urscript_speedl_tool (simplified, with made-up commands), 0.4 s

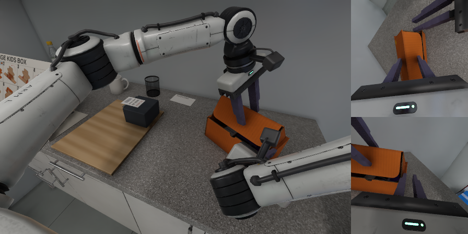R 279 336 256, 73 41 55, 60 2 -80, 22. L 223 278 371, 40 92 6, -75 36 -56, 54. Base. Head 25 38. Camera 445, 0 61 79, 100 0 0

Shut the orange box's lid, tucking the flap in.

right: speedl(in_tool([0.000, 0.000, 0.000, 0.00, 0.00, 0.00]), a=5)
right: rq_move(212)
left: speedl(in_tool([-0.007, 0.064, 0.045, 0.29, 0.00, 0.05]), a=5)
left: rq_move(148)
set_base([0.000, 0.000, 0.000])
set_head([0.00, 0.00])
